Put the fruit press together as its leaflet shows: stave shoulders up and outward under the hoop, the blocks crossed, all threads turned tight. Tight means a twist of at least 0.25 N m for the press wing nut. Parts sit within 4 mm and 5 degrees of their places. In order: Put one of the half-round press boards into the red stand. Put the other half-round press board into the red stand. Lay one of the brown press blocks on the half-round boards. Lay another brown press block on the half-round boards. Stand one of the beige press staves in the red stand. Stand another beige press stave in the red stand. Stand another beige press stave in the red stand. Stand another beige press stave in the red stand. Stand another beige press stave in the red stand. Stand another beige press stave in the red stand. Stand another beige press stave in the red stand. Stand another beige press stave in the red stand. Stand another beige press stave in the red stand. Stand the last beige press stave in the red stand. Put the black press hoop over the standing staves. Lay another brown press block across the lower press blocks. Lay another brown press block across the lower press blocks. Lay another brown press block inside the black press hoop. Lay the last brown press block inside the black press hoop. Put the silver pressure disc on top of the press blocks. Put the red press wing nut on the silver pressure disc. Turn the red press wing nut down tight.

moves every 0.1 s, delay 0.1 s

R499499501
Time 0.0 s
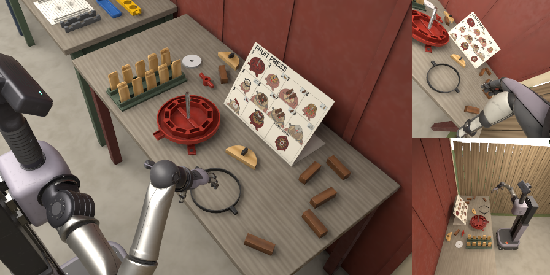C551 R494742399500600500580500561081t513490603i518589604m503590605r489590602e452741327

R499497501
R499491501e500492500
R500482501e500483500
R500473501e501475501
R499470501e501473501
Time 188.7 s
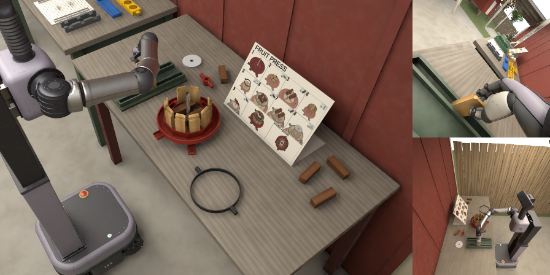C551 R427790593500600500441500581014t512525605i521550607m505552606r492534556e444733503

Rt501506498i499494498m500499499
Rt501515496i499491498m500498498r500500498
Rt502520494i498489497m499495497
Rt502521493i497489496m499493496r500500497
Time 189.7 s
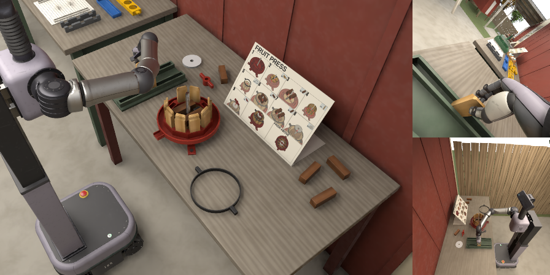C551 R427790593500600500441500581011t512525605i521548606m505549605r492534551e444733503

Rr500500498
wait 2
Rr500501499
hold
R499500498
hold
Ri496487495r500501499
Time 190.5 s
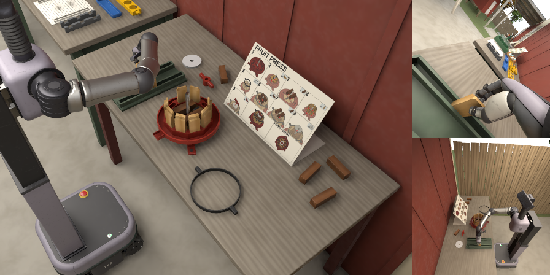C551 R427790593500600500442500581011t513525605i521548606m505549605r492535548e444733503

hold
hold
R499484500
R499467500e503486498
R499448500e505477495
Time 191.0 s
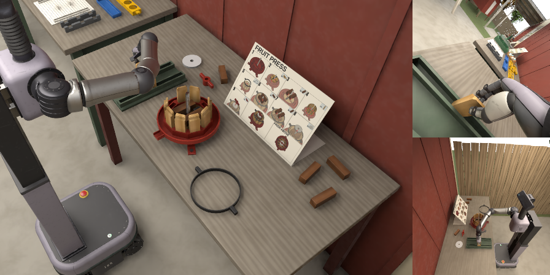C551 R427788593500600500441500581011t512525605i520548606m505549605r492536547e445731502

R500440498500499500500e505472495
R503437492500497500500e506472492
R508439485500495500500
R516447473500493500500
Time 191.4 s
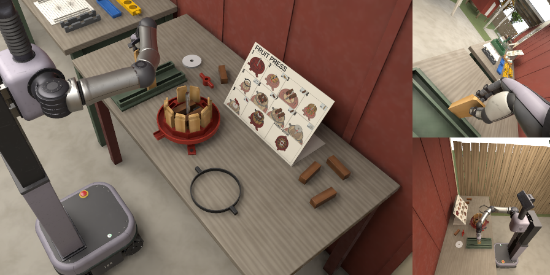C551 R427770592500600500440500580011t511525605i520547606m505549605r492536547e446724501

R523458462500492500500
R528470453500492500500e514493461
R531480448500493500500e513499456
R533490446500493500500e511502454
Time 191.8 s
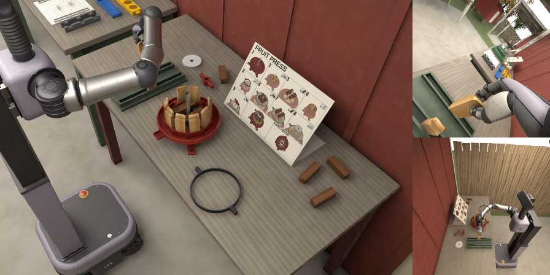C551 R436753578501600501433500574011t511525605i520547606m505549605r492536547e452718487

R533498445499493500500e508504454
R533505445499492500500e506508457
R533511445499492500500
R532517447499492500500
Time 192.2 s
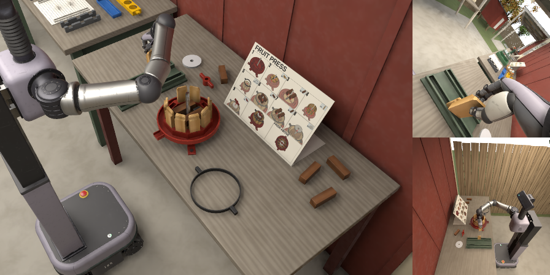C551 R446752561501600501428500569011t511525605i520547606m505549605r492536547e454719475

R531523449499493500500t504519494m500494497
R527530454500493500500
R523535461500493500500e497517476
R515534474500495500500
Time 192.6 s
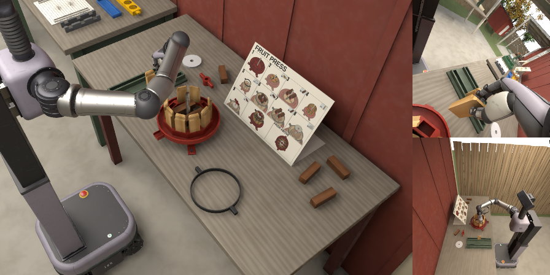C551 R458760543500600500422500562011t512525605i520547606m506549605r492536547e454722462

R508529486499496500500
R502518495
hold
R499501500
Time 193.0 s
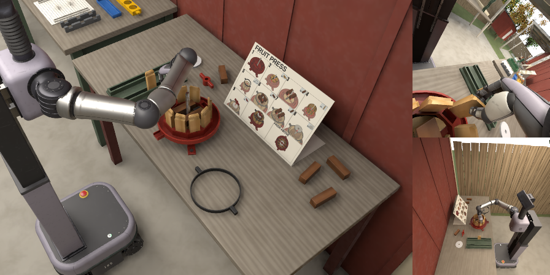C551 R462771536500600500418500558011t512525605i520547606m506549605r492536547e453727458

hold
hold
Rt505519494i497486494m499495498
hold
R498498501
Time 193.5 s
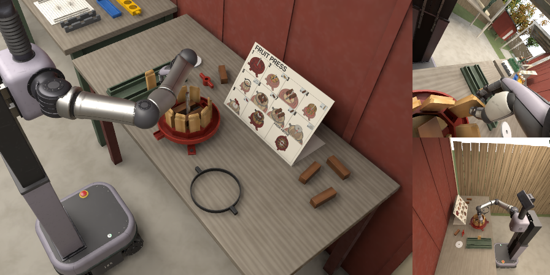C551 R462771536500600500418500558011t512525605i521547606m506549605r492536547e453727458

hold
hold
R499499501
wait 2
R499499500500501500500
R501500500500503500500
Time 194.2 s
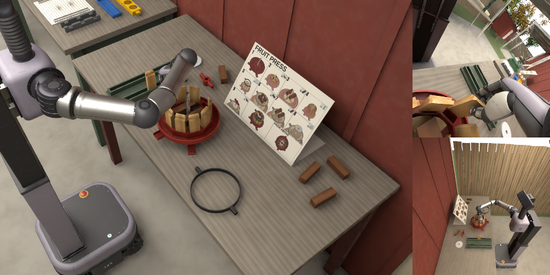C551 R462771536500600500418500558011t512525605i521547606m505550605r492536547e453727458

R502500499500505500500
R504501498500507499500
R504501497500507499500
R503501498499506499500
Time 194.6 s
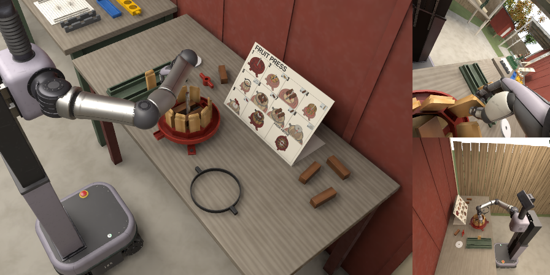C551 R463771536500600500421500562011t512525605i521547606m505550605r492536547e453727457

R502502499499505500500
R501504500
R500505500
R499506500
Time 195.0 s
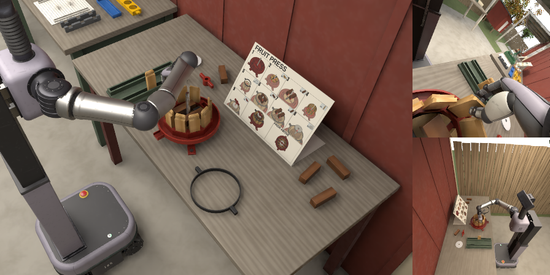C551 R464773535500600499426501567011t512525605i521547606m505550605r492536547e453727456

R499506500
R499506500
R499506501
R499506501
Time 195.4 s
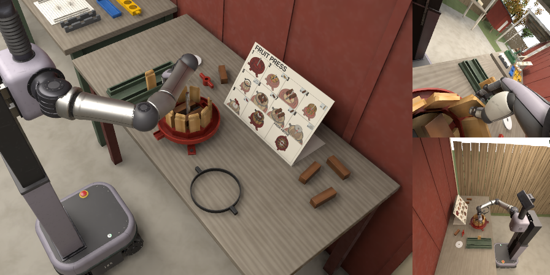C551 R465775535500600499426501567011t512525605i521547606m505550605r492536547e453728456

R498506500
R498506500t506519494i496486494
R498506500
R499506500
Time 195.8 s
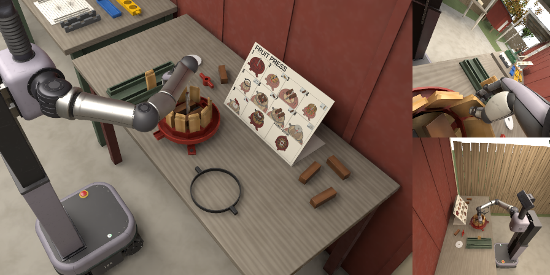C551 R464777535500600499426501567011t513525605i521547606m505549605r492536547e452729456

R499506501
R499506501
R499505500
R499503500
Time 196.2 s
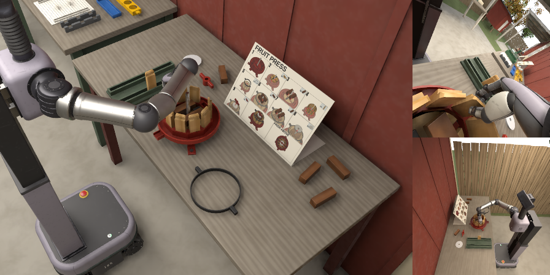C551 R465780535500600499426501567011t513525605i521547606m505549605r492536547e452729456

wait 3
Rt502510498i497493497m500498499
Rt499500500i500499500m500499500
Rt500499500i500501500m500502500
Rt501498500i501503500m500503500
Rt501497500i500504500m500504500
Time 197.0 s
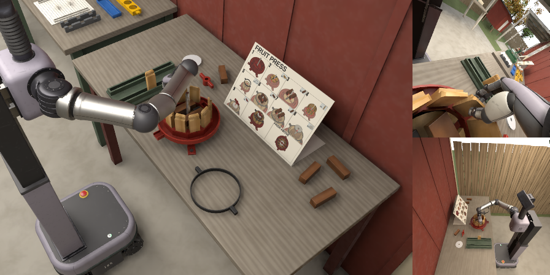C551 R464780535500600499426501567014t512523605i522548606m506550606r492536547e452729456

Rt501493500i500511500m500508500r500499502
Rt500496499i499510499r500499504
Rt500500499i499506499m500504500r500499504
Rr500499505
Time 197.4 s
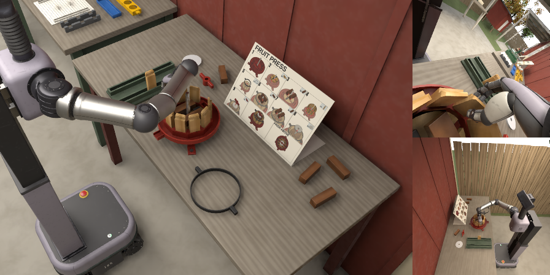C551 R465780535500600499426501567027t513518605i521557606m506558606r492535549e452729456

Ri499500500r500499504
Rr500500504
hold
hold
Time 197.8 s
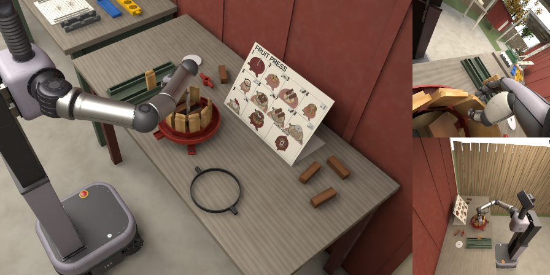C551 R465781535500600499426501567027t513520604i520559605m506559606r492534555e452729456

R499483500
R499468500500502499500t499498501i500502500m500502500e500491495
R498459501500509499500
R498461501500516500500t499499500
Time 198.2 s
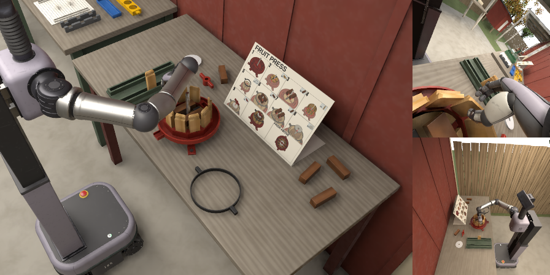C551 R465776535501600499426501567027t513519604i520559605m506559606r492534556e452728455

R498463502500521500500
R498465501500523500500
R498466502500524500500
R497466503501524500500
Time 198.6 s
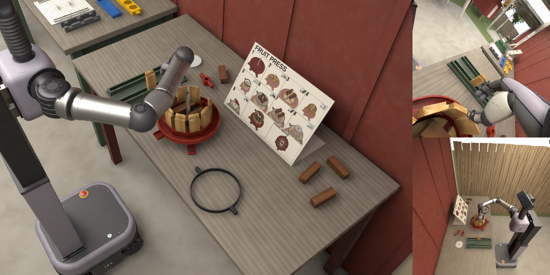C551 R464763536501600499443501582030t512518604i520561605m506560606r492534556e452723451

R497466503501524500500
R496466504500523500500e497489492
R496466504500523500500e497489493
R496466506500524500500e498490496
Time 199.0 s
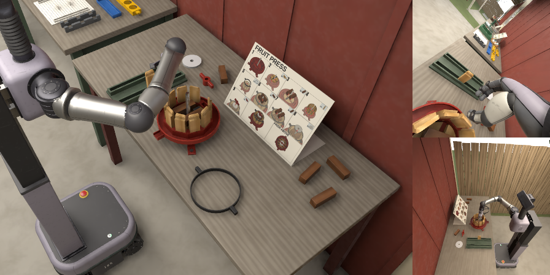C551 R464750537501600499472501596030t512518604i520561605m506560606r492534556e450717446

R496466506500524500500
R495467507500524500500
R494467508500523500500
R493467509500523500500
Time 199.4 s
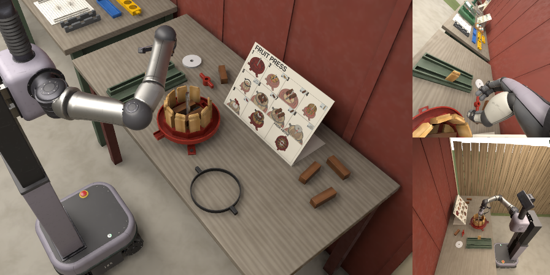C551 R463740538500600499497501600030t512518604i520561605m506560606r492534556e450714446

R492468511500524500500
R492468512500524500500
R491470514501524500500
R490471515501523500500e501482521
